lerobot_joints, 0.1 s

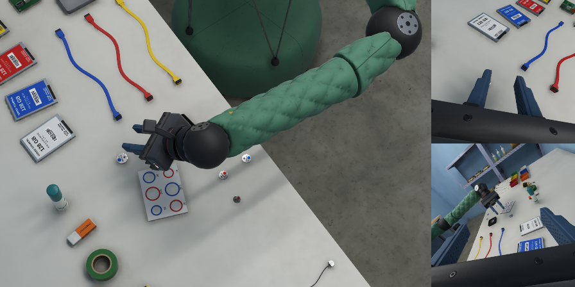R joints 14 49 28 107 -70 74 -17, 683 -581 236, 63 76 -14, 69 -63 -36, 110. L joints 75 12 -70 71 -64 71 -62, 858 -213 71, -30 -76 -58, -93 37 0, 36. Torso joints 552. Camera 1473 16 1422, -41 -4 -91, -6 100 -1
{"right_j1.pos": 14.3, "right_j2.pos": 49.1, "right_j3.pos": 28.4, "right_j4.pos": 106.5, "right_j5.pos": -70.4, "right_j6.pos": 74.4, "right_j7.pos": -16.7, "right_grip.pos": 100, "left_j1.pos": 74.6, "left_j2.pos": 12.5, "left_j3.pos": -69.5, "left_j4.pos": 70.7, "left_j5.pos": -63.5, "left_j6.pos": 70.9, "left_j7.pos": -62.1, "left_grip.pos": 33, "t1.pos": 552.1}

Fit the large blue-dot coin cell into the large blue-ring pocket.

{"right_j1.pos": 14.3, "right_j2.pos": 49.1, "right_j3.pos": 28.4, "right_j4.pos": 106.5, "right_j5.pos": -70.3, "right_j6.pos": 74.4, "right_j7.pos": -16.7, "right_grip.pos": 100, "left_j1.pos": 75.8, "left_j2.pos": 7.9, "left_j3.pos": -69.2, "left_j4.pos": 62.4, "left_j5.pos": -60.8, "left_j6.pos": 79.8, "left_j7.pos": -71.1, "left_grip.pos": 33, "t1.pos": 552.1}
